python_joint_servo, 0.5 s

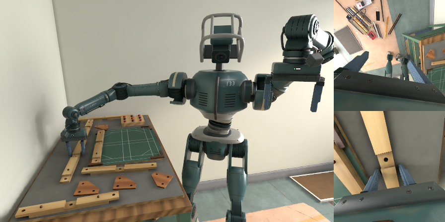R joints 70 82 -82 62 -87 78 -49, 378 -656 28, 0 0 -100, 47 -89 0, 52. L joints 137 29 -124 68 -51 99 -151, 511 234 366, 0 0 -100, 0 -100 0, 110. Torso joints 381. Base. Camera 1185 81 529, -92 -29 -28, -30 95 -1
right.servo_j([1.218, 1.430, -1.432, 1.074, -1.511, 1.360, -0.849])
right.gripper.move(0.052)
left.servo_j([2.396, 0.508, -2.168, 1.184, -0.883, 1.733, -2.627])
left.gripper.move(0.110)
torso.move(0.381)
base.move(0.000, 0.000, 0.000)

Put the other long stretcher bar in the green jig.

right.servo_j([1.219, 1.430, -1.431, 1.076, -1.512, 1.363, -0.849])
right.gripper.move(0.000)
